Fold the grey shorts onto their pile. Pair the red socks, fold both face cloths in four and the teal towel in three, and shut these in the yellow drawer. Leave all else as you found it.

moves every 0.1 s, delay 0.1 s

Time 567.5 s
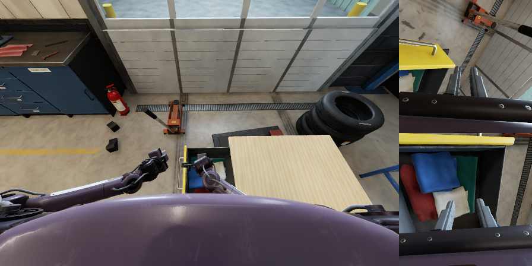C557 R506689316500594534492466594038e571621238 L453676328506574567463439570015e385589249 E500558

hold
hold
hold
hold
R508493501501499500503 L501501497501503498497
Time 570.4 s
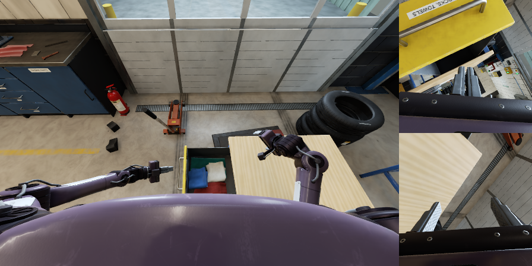C557 R581650334499583556436457563088e567620222 L462695312585544529498449586003e390594256 E500558

R501499499
hold
hold
R500500499 L500500499
R500504499e503504500 L500504499e500505502
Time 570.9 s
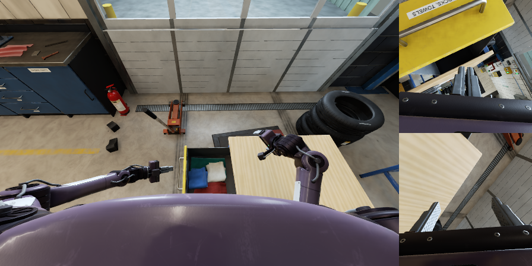C557 R581649334499583556436457563091e567620222 L462695312585544529498449586003e390594256 E500558

R501511499e503512500 L501511499e500512501
R501519499e502518500 L501518499e501519501
R500524499e503519497 L501524499e503524502
R500525499e503519497 L500524500e504524502
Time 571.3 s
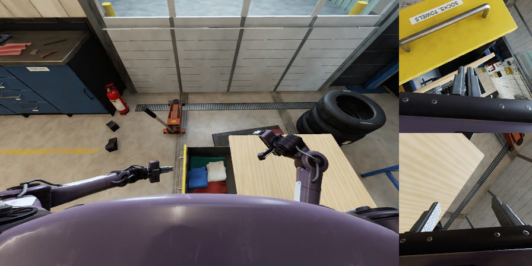C557 R581651334499583556436457563091e568619221 L463696312585544529498449586003e391595257 E500558

R501521499e501519499 L500520499e502521501
R501517499e500519501 L500517499e500519500
R500516499e500519501 L500517499e500519500
R500517499e500519501 L500517499e500519501
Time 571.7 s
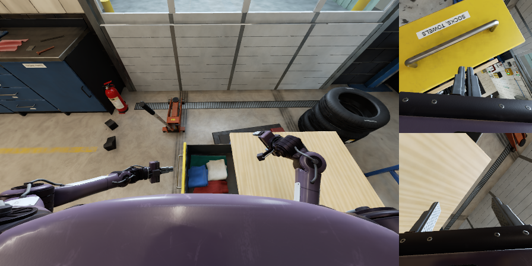C557 R581651334499583556436457563091e569620221 L462697312585544529498449586003e391596257 E500558

R501517499e500520502 L501517499e499518501
R501513499e497522505 L501512500e496516500
Re496514505 L500505499e496508499
R500500499 L500500499
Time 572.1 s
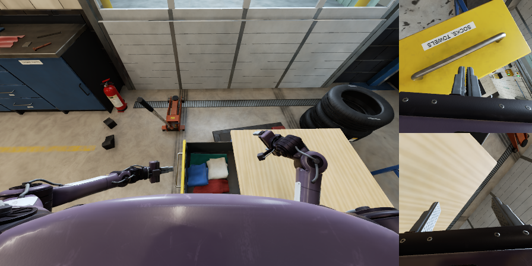C557 R581650334499583556436457563091e567620222 L462695312585544529498449586003e390594256 E500558

hold
hold
hold
L506501500
